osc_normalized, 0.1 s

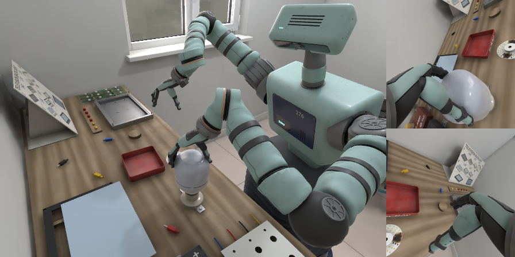R 485 -268 197, 0 0 -100, 74 -67 0, 81, tips 13 -11 103, 18 88 105, 3 89 105. L 507 17 161, -5 5 -100, -91 41 7, 81, tips 14 13 102, 18 -88 104, 4 -88 106. Base. Camera 696 475 591, -33 -77 -54, -92 39 0

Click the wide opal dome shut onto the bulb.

[0.000, 0.000, 0.000, 0.000, 0.000, 0.000, -1.00, 0.000, 0.000, 0.000, 0.000, 0.000, 0.000, 0.000, 0.000, 0.000, -0.002, 0.002, -0.012, 0.000, 0.000, 0.000, -0.83, 0.000, 0.000, 0.000, 0.000, 0.000, 0.000, 0.000, 0.000, 0.000, 0.000, 0.000, 0.000]
